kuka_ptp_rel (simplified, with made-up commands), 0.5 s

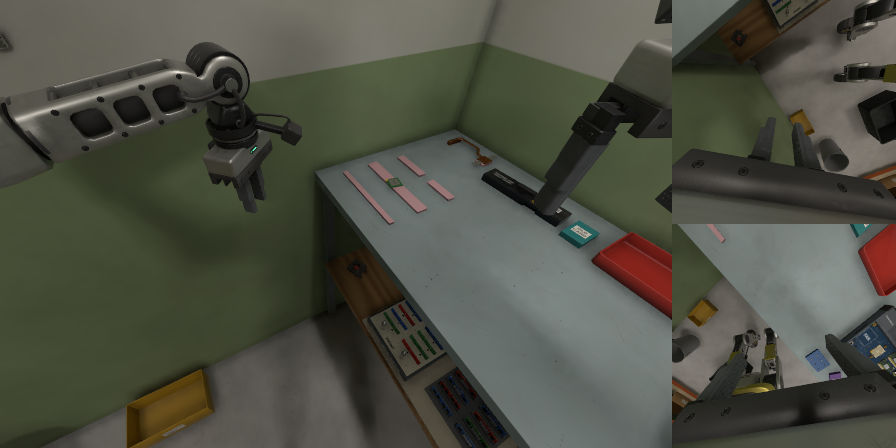R joints -14 121 38 125 -53 88 -131, 307 -263 1140, 0 0 -100, 0 -100 0, 110. L joints 85 31 -83 86 -95 93 -54, 500 133 977, 1 -1 -100, -95 32 -1, 24. Torso joints 436. Base. Camera 120 -2 1309, 69 -2 -73, -3 -100 0

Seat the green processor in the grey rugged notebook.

L: PTP_REL {A1 0.00, A2 -0.18, A3 -0.01, A4 -0.11, A5 -0.02, A6 0.00, A7 0.07}
SET_base({forward 0.0, left 0.0, turn_left 15.50})
